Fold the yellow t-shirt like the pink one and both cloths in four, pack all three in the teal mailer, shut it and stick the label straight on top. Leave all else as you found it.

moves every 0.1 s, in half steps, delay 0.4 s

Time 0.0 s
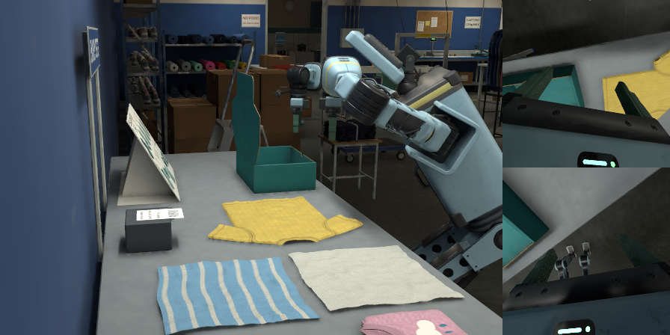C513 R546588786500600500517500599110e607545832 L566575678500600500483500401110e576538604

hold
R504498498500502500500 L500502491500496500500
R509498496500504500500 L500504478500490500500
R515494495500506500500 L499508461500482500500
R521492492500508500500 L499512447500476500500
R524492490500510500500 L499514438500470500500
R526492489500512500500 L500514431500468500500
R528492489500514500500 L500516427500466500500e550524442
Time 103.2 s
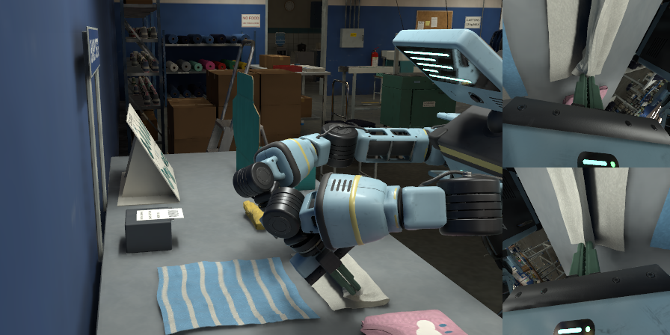C513 R536615549566574515428568484002e557565592 L551614487565574514573433517001e588562459

hold
R500502500
hold
hold
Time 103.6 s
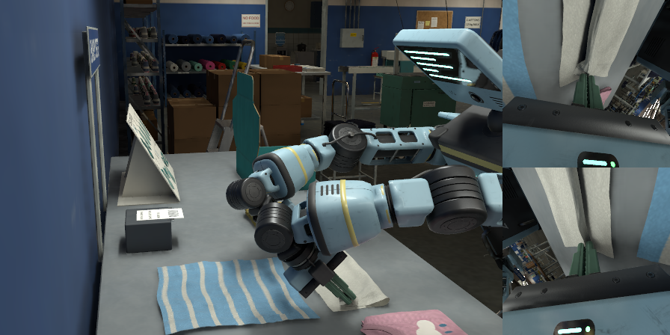C513 R535619549569571516431571484002e559564582 L549618487569571515569430516001e586562469

hold
R500500500
L500502500
L501502502
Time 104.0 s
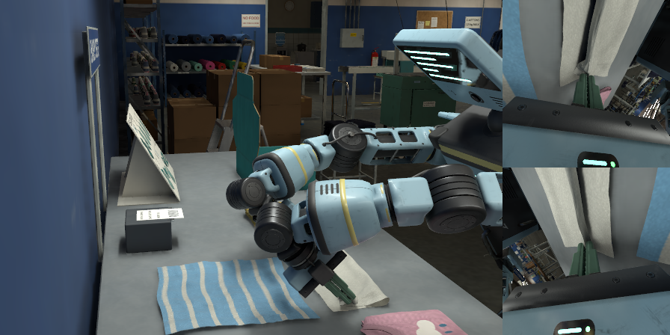C513 R535619549569571516431571485002e559564582 L549618487569571515569430516001e586563469

hold
hold
hold
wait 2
R500500500499500498518 L500500500500500500519
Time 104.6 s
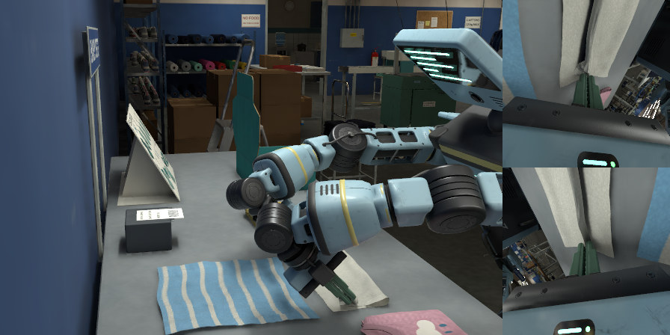C513 R535619549569571516431571485002e559564582 L549618487569571515569429516001e586563469

hold
hold
hold
hold
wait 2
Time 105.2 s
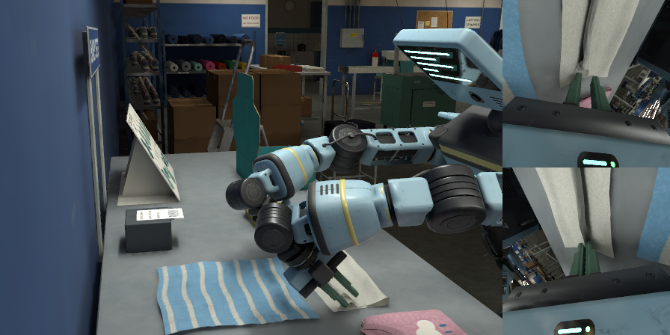C513 R535619549569570515432571484002e559565582 L549618487569571515569430516021e586563469

hold
hold
hold
hold
hold
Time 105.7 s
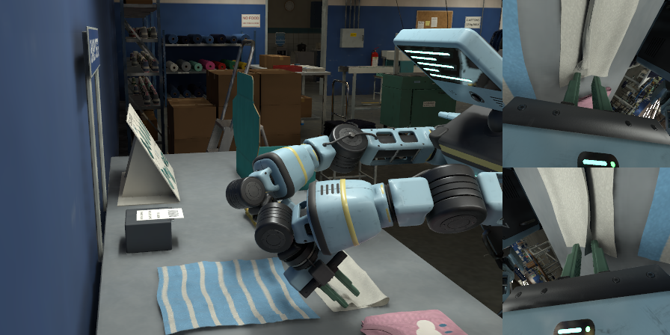C513 R535618548570570515432571484019e559565582 L549618487569571515569430516020e586563469

hold
L497500499
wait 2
L500500500
R498504501501500502500 L500498500
R493500499499500507500 L493494499499500503500
R485494496497500512500 L488490497499500507500
R482486495495498518500 L485484496498500514500
